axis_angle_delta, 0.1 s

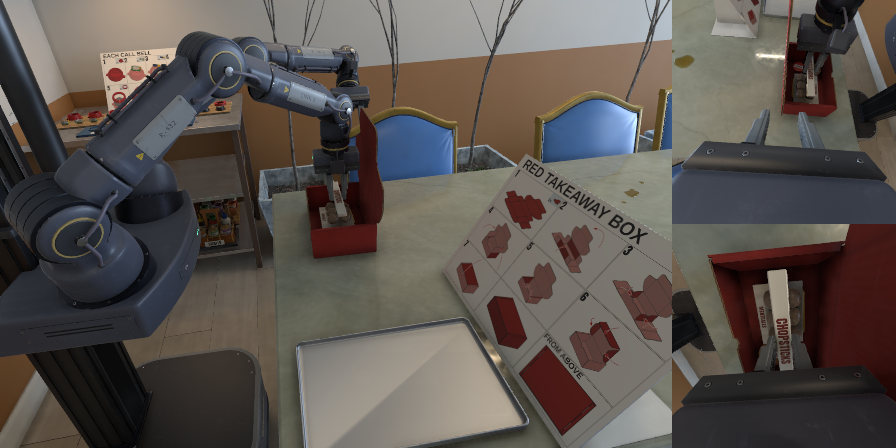R 528 126 104, 0 1 -100, 100 -2 0, 21. L 609 322 212, -3 -72 -69, -100 2 1, 40. Base. Camera 421 -770 571, 9 85 -52, 99 -14 -5

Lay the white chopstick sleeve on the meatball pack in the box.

right position: 0.0 -0.1 -3.0; gripper: 1.9
left position: 0.0 0.0 0.0; rotation: 0.96 0.30 0.00 0.1
base: 0.0 0.0 0.0
